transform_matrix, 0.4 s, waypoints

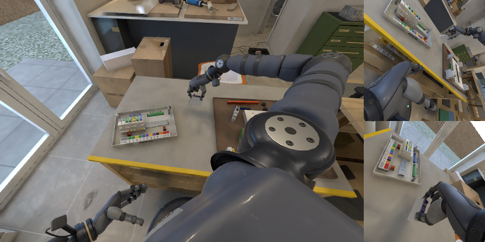R 456 -481 132, 0 -1 -100, 84 54 -1, 26, tips 15 18 124, 15 73 125, 7 45 63, -10 41 57, -22 42 51. L 236 9 116, -60 -78 -18, -76 49 42, 96, tips 15 12 123, 21 -106 124, 4 -106 125, -13 -107 122, -28 -104 102. Base. Head -43 53. Camera 105 -51 634, 44 -41 -80, -68 -73 0
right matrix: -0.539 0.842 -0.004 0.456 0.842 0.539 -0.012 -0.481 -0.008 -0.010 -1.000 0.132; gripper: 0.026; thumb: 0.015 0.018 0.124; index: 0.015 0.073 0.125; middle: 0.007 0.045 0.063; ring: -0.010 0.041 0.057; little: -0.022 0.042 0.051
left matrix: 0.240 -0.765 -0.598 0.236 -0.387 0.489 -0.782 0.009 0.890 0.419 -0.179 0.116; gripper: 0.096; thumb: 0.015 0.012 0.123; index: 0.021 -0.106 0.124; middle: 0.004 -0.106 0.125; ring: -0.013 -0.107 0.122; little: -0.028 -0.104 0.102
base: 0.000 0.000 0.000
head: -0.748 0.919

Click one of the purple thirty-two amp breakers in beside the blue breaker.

right matrix: -0.929 0.371 0.003 0.487 0.371 0.928 -0.013 -0.399 -0.008 -0.011 -1.000 0.147; gripper: 0.011; thumb: 0.015 0.033 0.121; index: 0.017 0.058 0.122; ring: -0.011 0.043 0.055
left matrix: 0.240 -0.765 -0.598 0.236 -0.387 0.489 -0.782 0.009 0.890 0.419 -0.178 0.116
head: -0.747 0.919
